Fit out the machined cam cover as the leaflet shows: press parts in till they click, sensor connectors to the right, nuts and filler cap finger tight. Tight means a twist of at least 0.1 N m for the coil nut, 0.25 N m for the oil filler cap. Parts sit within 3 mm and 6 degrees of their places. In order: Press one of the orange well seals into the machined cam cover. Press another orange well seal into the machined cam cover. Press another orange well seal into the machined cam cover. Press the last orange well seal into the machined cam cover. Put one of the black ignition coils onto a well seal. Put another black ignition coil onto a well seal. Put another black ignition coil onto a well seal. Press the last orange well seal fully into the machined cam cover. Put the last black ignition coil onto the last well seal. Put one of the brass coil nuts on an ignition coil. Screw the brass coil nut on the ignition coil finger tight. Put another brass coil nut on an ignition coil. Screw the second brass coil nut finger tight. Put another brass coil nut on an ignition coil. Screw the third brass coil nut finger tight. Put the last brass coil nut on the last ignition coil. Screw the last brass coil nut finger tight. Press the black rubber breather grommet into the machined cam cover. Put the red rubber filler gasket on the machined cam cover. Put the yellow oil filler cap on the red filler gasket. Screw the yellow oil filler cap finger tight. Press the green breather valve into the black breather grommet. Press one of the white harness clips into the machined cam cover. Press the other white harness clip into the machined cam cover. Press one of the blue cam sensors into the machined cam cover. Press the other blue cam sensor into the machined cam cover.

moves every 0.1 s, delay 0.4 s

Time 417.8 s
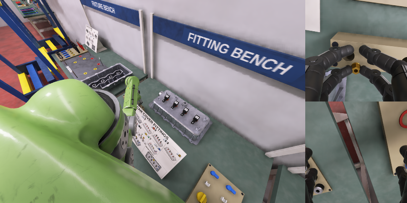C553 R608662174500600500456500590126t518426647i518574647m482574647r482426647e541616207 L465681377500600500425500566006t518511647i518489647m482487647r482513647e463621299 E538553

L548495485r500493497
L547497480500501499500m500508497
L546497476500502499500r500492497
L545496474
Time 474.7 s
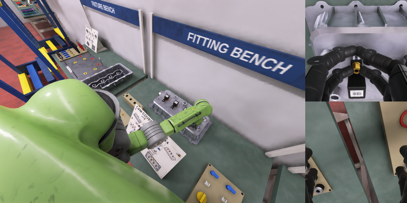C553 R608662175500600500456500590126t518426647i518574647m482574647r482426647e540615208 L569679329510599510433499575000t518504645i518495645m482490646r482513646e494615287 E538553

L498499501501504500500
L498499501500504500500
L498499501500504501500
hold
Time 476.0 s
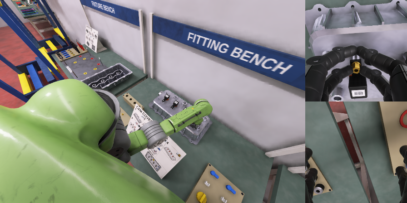C553 R608662174500600500456500590126t518426647i518574647m482574647r482426647e540615208 L569679329509599510438498579000t518508645i518493645m482488647r482514646e495615287 E538553

Lt500500501m500501500
hold
hold
hold
hold
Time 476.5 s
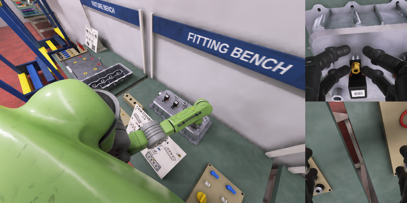C553 R608662174500600500456500590126t518426647i518574647m482574647r482426647e540615208 L569679329509599510438498579017t518516647i518484647m482483647r482517646e495616287 E538553

hold
L498499500
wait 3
L498496499
L498493499
L499489500
L498487501t500502500i500497500m500498500r500502500
L490489506500499500500t500504500i500496500m500496500r500503500
L479494513499497500500r500503500
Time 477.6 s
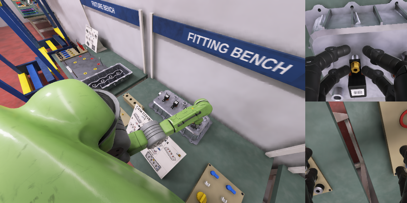C553 R608662174500600500456500590126t518426647i518574647m482574647r482426647e540615208 L569678329509599510438498579016t518516647i518484647m482484647r482517646e494615287 E538553

L467498522499495500500m500498500
L459502527498495501500
L456503530498495501500
L455503531499494500500
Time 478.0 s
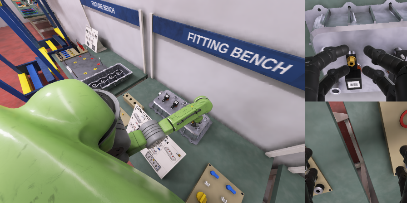C553 R608662174500600500456500590126t518426647i518574647m482574647r482426647e540615208 L566674331509599510437498578022t518519647i518481647m482481647r482519646e493614287 E538553

L454503531499493500500
L455503530499494501500
L455502530499494502500
L455503530500494501500
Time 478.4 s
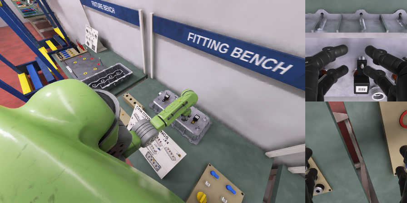C553 R608662174500600500456500590126t518426647i518574647m482574647r482426647e540615208 L549675344508599508431500573024t518520647i518480647m482480647r482520647e486615289 E538553

L456503531500494501500
L455503530499494501500
L455504530499494501500
L455505529500494501500
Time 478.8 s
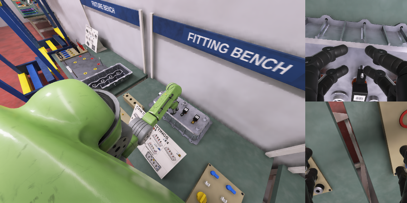C553 R608662175500600500456500590126t518426647i518574647m482574647r482426647e540615208 L529676358507600506425501566024t518520647i518480647m482480647r482520647e480615291 E538553

L454505527500493501500
L452505525499493501500
L450505520499494501500
L449505515500494502500
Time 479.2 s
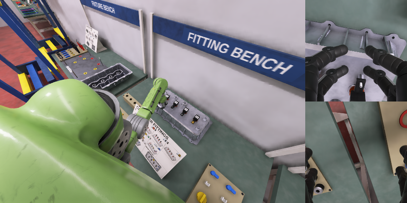C553 R608662174500600500456500590126t518426647i518574647m482574647r482426647e540615208 L510678372506600505419502559024t518520647i518480647m482480647r482520647e476616297 E538553

Re500499500 L448505508500494502500e485507504
L447505501500494501500
L447505494500494501500
L448505487499494502500
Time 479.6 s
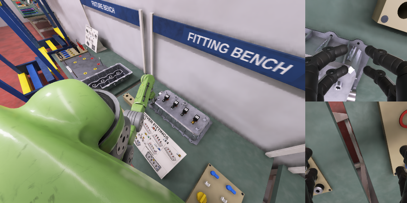C553 R608662174500600500456500590126t518426647i518574647m482574647r482426647e540615207 L488681382505600503414502551024t518520647i518480647m482480647r482520647e471616304 E538553

L450505481499494502500
L452506476499494501500
L455509474499494501500
L456513472499494502500
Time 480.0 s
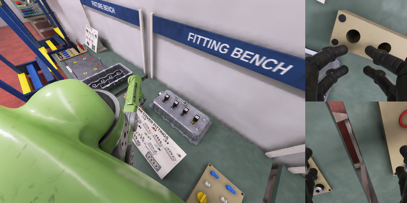C553 R608662174500600500456500590126t518426647i518574647m482574647r482426647e541615207 L465683382503600503409502542024t518520647i518480647m482480647r482520647e464619304 E538553

L457515472499494502500
L460515473499495501500
L469513478499496501500
L479509485499497502500
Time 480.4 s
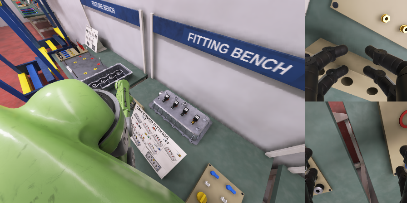C553 R608662174500600500456500590126t518426647i518574647m482574647r482426647e541615208 L444687373502600502406501534024t518520647i518480647m482480647r482520647e458621297 E538553

L489504492
hold
hold
L500499500
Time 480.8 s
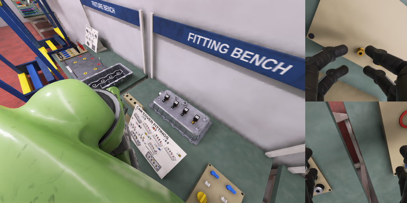C553 R608662175500600500456500590126t518426647i518574647m482574647r482426647e541615208 L428693363501600501404501527024t518520647i518480647m482480647r482520647e456624291 E538553

L500500500500499500500
L500506499
L500512499500499500500
L500516499500498500500
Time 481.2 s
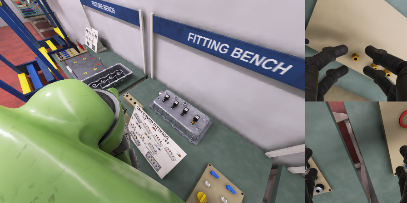C553 R608662174500600500456500590126t518426647i518574647m482574647r482426647e541615208 L427694361500600500404500526024t518520647i518480647m482480647r482520647e455625290 E538553

L500518499
L500515499
L500509499
L500504499
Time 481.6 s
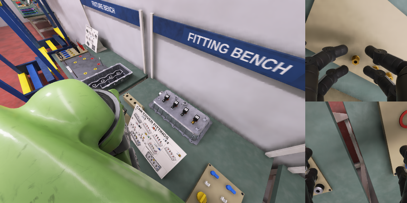C553 R608662175500600500456500590126t518426647i518574647m482574647r482426647e541615208 L427698362500600500403500525024t518520647i518480647m482480647r482520647e455625290 E538553

hold
hold
Lt500496500i500503500m500503500r500497500
Lt500494500i500505500m500505500r500495500
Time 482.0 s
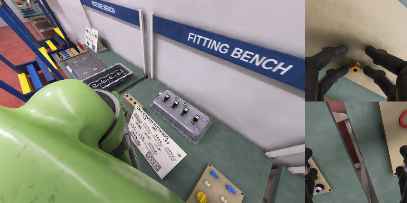C553 R608662174500600500456500590126t518426647i518574647m482574647r482426647e541615207 L427703361500600500403500524024t518520647i518480647m482480647r482520647e455627291 E538553

Lt500494500i500505500m500505500
Lt500495500i500505500m500505500r500495500
Lt500499500i500502500m500502500r500498500
Lt500493497i500509497m500510497r500491497
L500498500t500486494i500518492m500519492r500482492
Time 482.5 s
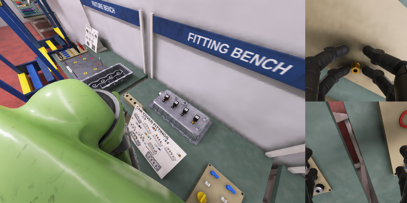C553 R608662174500600500456500590126t518426647i518574647m482574647r482426647e541615208 L427703361500600500403500524017t518516647i518483647m482483647r482517647e455628291 E538553

L500492500t500484492i500522489m500523489r500477489
L500486499t500491496i500513494m500519491r500480491
L500483499t500506503i500494504m500500501r500499501
L500482499
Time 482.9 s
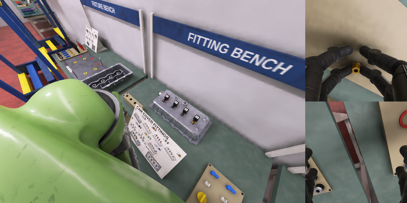C553 R608662174500600500456500590126t518426647i518574647m482574647r482426647e541615208 L427703361500600500403500524004t518510645i518490645m482488646r482513646e455628291 E538553

L500488499i500495503
hold
Li500499500
Lm500503499r500497499
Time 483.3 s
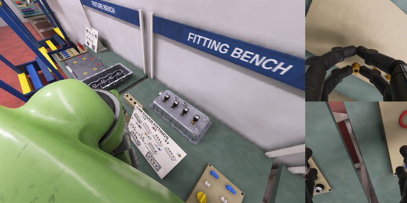C553 R608662174500600500456500590126t518426647i518574647m482574647r482426647e541615208 L427697361500600500403499524000t518508645i518492645m482487647r482513647e455626290 E538553

hold
Lm500504498r500496499
L501499499
Lm500504498
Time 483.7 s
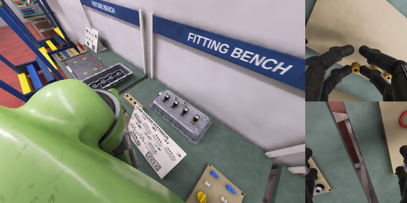C553 R608662174500600500456500590126t518426647i518574647m482574647r482426647e541615208 L427696361500600500403500524006t518511647i518489647m482486648r482513647e455625290 E538553

Lr500495499
Lm500504498r500495498
hold
Lm500505499
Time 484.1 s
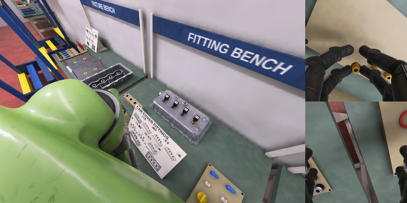C553 R608662174500600500456500590126t518426647i518574647m482574647r482426647e541615208 L427695361500600500403500524007t518511647i518489647m482487647r482513647e455625290 E538553

L505497503r500495498
L513492509500501500500
L523486516500503500500m500506498
L533481522500505500500
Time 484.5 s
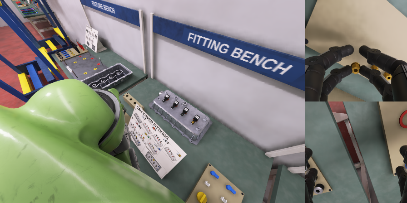C553 R608662174500600500456500590126t518426647i518574647m482574647r482426647e541615208 L427695361500600500403500524007t518511647i518489647m482487647r482512647e455625290 E538553

L539479526500506500500m500507498r500494498
L541479528500506500500
L543483526500506499500m500507497r500494497
L546488524500506499500
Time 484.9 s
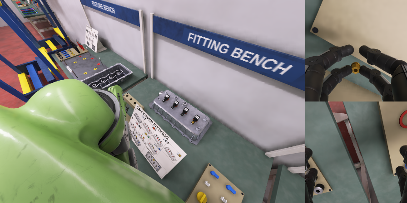C553 R608662175500600500456500590126t518426647i518574647m482574647r482426647e541615208 L435691366499600500404499527007t518511647i518489647m482487647r482512647e456624292 E538553

L549492520500506499500m500507497
L551492514501506499500m500507497r500493497
L552493508501506499500
L553492502500507499500
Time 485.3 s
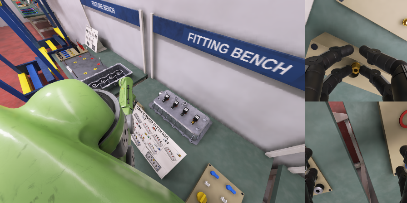C553 R608662174500600500456500590126t518426647i518574647m482574647r482426647e541615207 L453683378499600500407499536007t518511647i518489647m482488647r482513647e460619300 E538553

L553492494500507499500
L552492488501506500500m500508497r500492497
L550493483500506500500
L549493479500507499500
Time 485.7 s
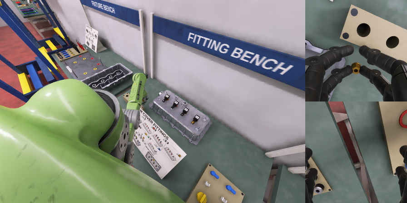C553 R608662174500600500456500590126t518426647i518574647m482574647r482426647e541615207 L476680383499600500410499545007t518511647i518489647m482488647r482513647e467616306 E538553

L548494475500507499500
L547493473500506499500r500491497
L546494472499506499500
L546495473499506499500
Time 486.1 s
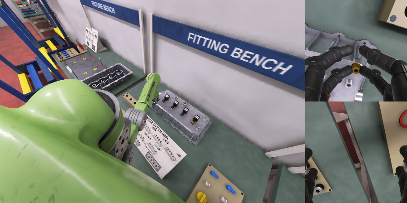C553 R608662174500600500456500590126t518426647i518574647m482574647r482426647e540615207 L499677378499600501415499553007t518511647i518489647m482488647r482513647e474614305 E538553

L546495473499507499500m500509497
L546495473500507499500r500491497
L545496473500506499500
L544496473499506500500
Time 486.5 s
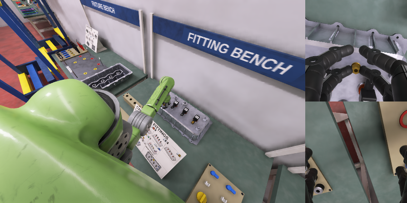C553 R608662174500600500456500590126t518426647i518574647m482574647r482426647e540615208 L520675366499600501421499561007t518511647i518489647m482488647r482512647e480613300 E538553

L539496477499505500500r500490497
L529497482500504499500
L517499489500503499500
L506499496
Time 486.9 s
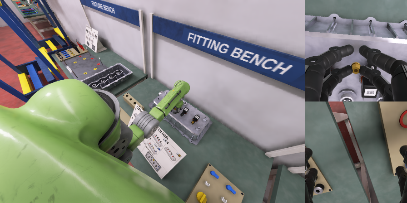C553 R608662174500600500456500590126t518426647i518574647m482574647r482426647e540615208 L541673354499600501427499569007t518511647i518489647m482488647r482512647e487611297 E538553

L500499499m500510496
Lr500490496
hold
hold
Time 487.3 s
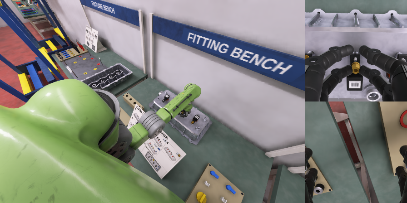C553 R608662174500600500456500590126t518426647i518574647m482574647r482426647e540615208 L552672347499600501431499573007t518511647i518489647m482487647r482512647e493610296 E538553

Lm500511496
L498499500
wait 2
Lr500489495
Lm500511495
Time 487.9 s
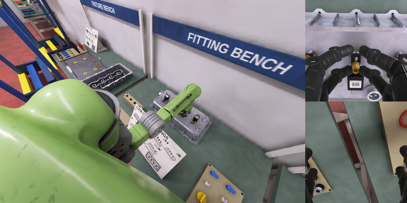C553 R608662174500600500456500590126t518426647i518574647m482574647r482426647e540615208 L552672347499600500431499573007t518511647i518489647m482488647r482512647e494610296 E538553

L499500500
L499504500m500512495
L499509500
L499511499
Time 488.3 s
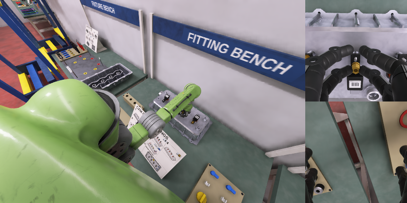C553 R608662174500600500456500590126t518426647i518574647m482574647r482426647e540615208 L552672347499600500431499573007t518511647i518489647m482488647r482512647e494610296 E538553

L499509499
L499507500r500489495
L499506500
Lm500512495
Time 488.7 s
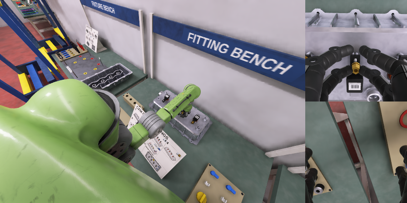C553 R608662174500600500456500590126t518426647i518574647m482574647r482426647e540615208 L552674347499600500431499573007t518511647i518489647m482488647r482512647e494611297 E538553

hold
Lm500513495
hold
L498500500500503500500
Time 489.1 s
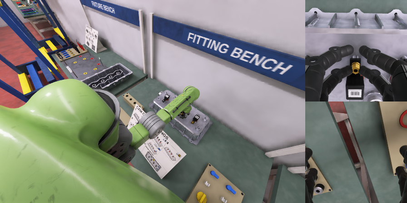C553 R608662174500600500456500590126t518426647i518574647m482574647r482426647e540615208 L552678347499600500431499573007t518511647i518489647m482488647r482512646e494612297 E538553

L497500503500521500500
L496499505500541500500t500497500i500503500m500507498r500495498
L496499507500550500500t500495500i500505500m500502500r500499500
L497499508500551499500t500494500i500505500m500501500r500499500
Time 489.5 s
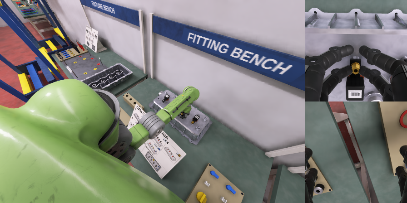C553 R608662175500600500456500590126t518426647i518574647m482574647r482426647e540615208 L552678347500600500432499573007t518511647i518489647m482488647r482512646e494612297 E538553

L498500507503551498500t500497500r500499500
L499500506506551497500t501495497i500509496m500512495r500490496
L500500505508551497500t501487492i500521488m500525488r500478489
L501499505509548497500t500483490i500525484m500530484r500472485
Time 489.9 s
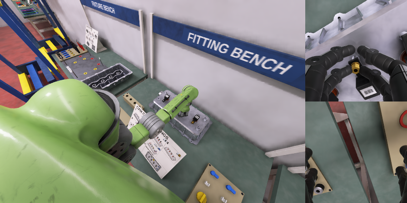C553 R608662174500600500456500590126t518426647i518574647m482574647r482426647e540615208 L551678350500600500486500599000t518508647i518492647m482487647r482513647e494614298 E538553

L500499503506529498500t500490494i500517490m500521490r500479490
L499499501502510499500t500502499i500501498m500507497r500493497
Lt500510501i500490501m500496500r500502500
Lt500510501i500489501m500495500r500504500
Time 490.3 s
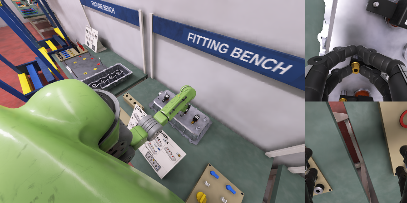C553 R608662174500600500456500590126t518426647i518574647m482574647r482426647e540615208 L551678352507600507559491580000t519505646i518495646m482488647r482512646e491619296 E538553

L499499500i500491502m500495500
hold
Lm500499500r500502500
L499500499500496500500i500499500r500502500
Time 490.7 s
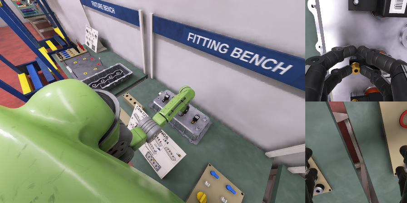C553 R608662174500600500456500590126t518426647i518574647m482574647r482426647e540615208 L552678353509599509572487568004t518511646i518491645m482486646r482514647e490621295 E538553

L497500496498475497500m500501500
L495501493496453494500
L495501492495444494500
L497500491495443495500r500500501
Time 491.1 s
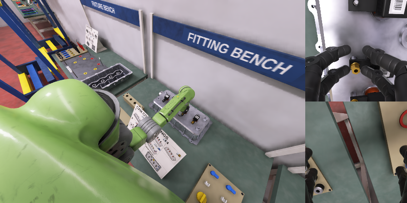C553 R608662174500600500456500590126t518426647i518574647m482574647r482426647e540615208 L552678353509599509571487569016t518516646i518484647m482483647r482516646e490621295 E538553

L499501491494442495500r500499500e498498495
L502501491494442494500r500499500
L504500492494442494500
L505500493494442494500
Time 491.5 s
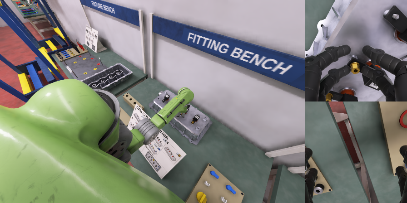C553 R608662174500600500456500590126t518426647i518574647m482574647r482426647e540615208 L550678351510599510510489599016t518516646i518484647m482484646r482517646e487621292 E538553

L506499494494442494500
L507498496494442494500
L507498498494442494500
L507498500494442494500
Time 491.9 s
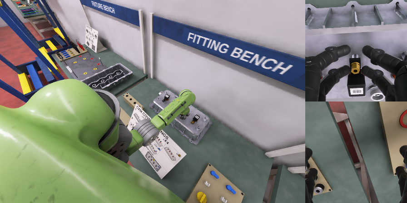C553 R608662175500600500456500590126t518426647i518574647m482574647r482426647e540615208 L552679347510599510429500570016t518516646i518484647m482484646r482517647e487619291 E538553

L508498502494442494500
L507498503495446494500t500498500i500503500m500503500r500497500
L503499502497467497500t500496500i500505500m500505500r500495500
L500499501499489499500t500496500i500505500r500495500
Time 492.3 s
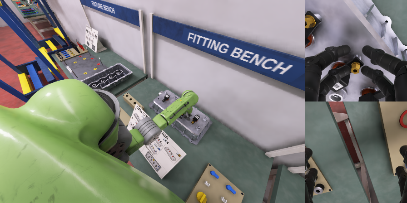C553 R608662174500600500456500590126t518426647i518574647m482574647r482426647e540615208 L555678346509599510401511488016t518516646i518484647m482484647r482516647e489615291 E538553

Lt500496500i500505500m500501500r500495500
Lt500496500i500505500r500500499
Lt500496501i500505500
Lt500496500i500505499m500500499r500500499
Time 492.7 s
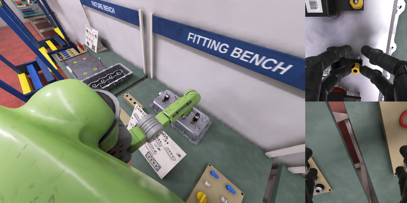C553 R608662174500600500456500590126t518426647i518574647m482574647r482426647e540615208 L558678347509599509428513432011t518513646i518487647m482486647r482514647e491612293 E538553

Lt500495500i500504500
L498500499500504500500t500497498i500505498m500507498r500495498
L495500497502524502500t500490494i500516492m500518493r500483493
L492500496505547504500t500482489i500527483m500529485r500472485
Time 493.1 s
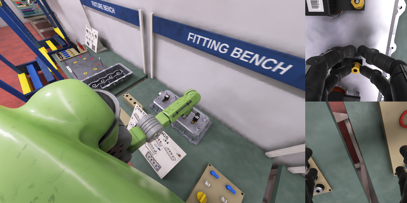C553 R608662174500600500456500590126t518426647i518574647m482574647r482426647e540615208 L558678347509599510428513432000t519509647i518492647m482486647r482514646e492612293 E538553

L491501497506557505500t500477486i500533477m500535479r500466480
L490500498506558506500m500535479r500467480
L490500500506558506500m500534479
L490500503506558506500
